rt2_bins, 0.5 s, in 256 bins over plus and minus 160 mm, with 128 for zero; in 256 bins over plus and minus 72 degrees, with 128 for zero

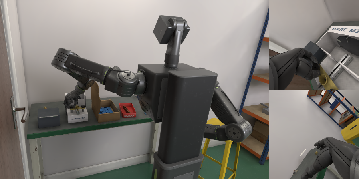R 289 -261 89, 96 28 5, 28 -96 4, 81, tips 13 -10 103, 18 89 104, 3 90 105, -11 90 102, -24 88 86. L 486 398 101, 0 0 -100, -17 -99 0, 18, tips 11 -24 104, 20 -54 105, 5 -55 105, -9 -36 47, -18 -35 43. Base. Camera -691 529 653, 85 -40 -34, -40 -91 8

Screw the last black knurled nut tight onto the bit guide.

0 128 128 128 128 128 128 0 128 128 128 128 128 128 128 128 128 128 128 128 128 128 128 127 126 128 128 128 37 252 129 120 125 127 132 126 127 133 127 128 128 128 128 128 128 128 128 128
